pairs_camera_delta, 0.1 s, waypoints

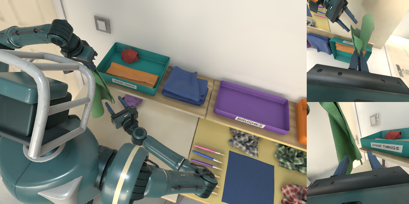R -179 0 986, -58 -68 45, 81 -43 39, 55. L -241 -137 845, 18 34 92, -93 -25 28, 5. Base. Camera 1167, 7 -60 -80

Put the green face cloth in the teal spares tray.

R: position x=-4 y=-3 z=+2 rotation rx=+0.0 ry=-0.3 rz=-0.6 | L: rotation rx=+0.0 ry=+0.3 rz=+0.0 grip=-5 | base forward=+0 left=+0 turn_left=+0.0
